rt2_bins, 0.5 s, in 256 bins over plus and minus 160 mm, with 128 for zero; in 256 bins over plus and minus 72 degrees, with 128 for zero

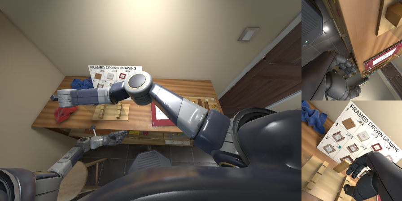R 507 244 1037, 0 0 -100, 98 -22 0, 21, tips 14 29 124, 24 65 126, 6 65 125, -10 40 66, -22 39 60. L 325 123 878, 8 -95 30, -3 29 96, 31, tips 15 -24 125, 24 -70 126, 7 -70 126, -10 -40 66, -21 -39 59. Base. Head -13 57. Camera 101 -13 1578, 53 -12 -84, -22 -97 0

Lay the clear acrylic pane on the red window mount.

0 129 128 111 128 128 128 200 128 128 128 128 128 128 128 128 128 128 128 128 128 128 128 128 128 128 128 128 128 172 128 128 128 128 128 128 128 128 128 128 128 128 128 128 128 128 128 128 128 128
